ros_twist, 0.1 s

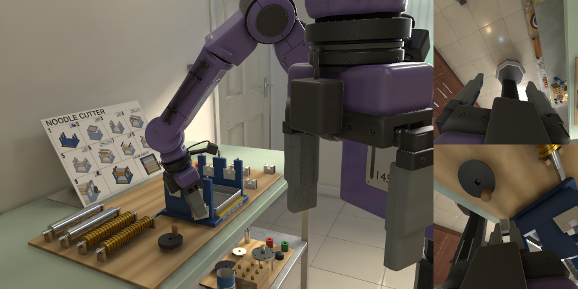R 348 -404 74, -33 0 -94, -3 -100 1, 19. L 462 158 317, 0 0 -100, 0 -100 0, 94. Base. Camera 673 349 456, -44 -86 -26, -89 46 -4

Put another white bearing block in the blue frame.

right_twist: {linear: {x: 0.001, y: -0.019, z: 0.190}, angular: {x: -0.01, y: -0.03, z: -1.14}}
right_gripper: {position: 0.000}
left_twist: {linear: {x: 0.000, y: 0.000, z: 0.000}, angular: {x: 0.00, y: 0.00, z: 0.00}}
left_gripper: {position: 0.094}
cmd_vel: {linear: {x: 0.000, y: 0.000}, angular: {z: 0.00}}
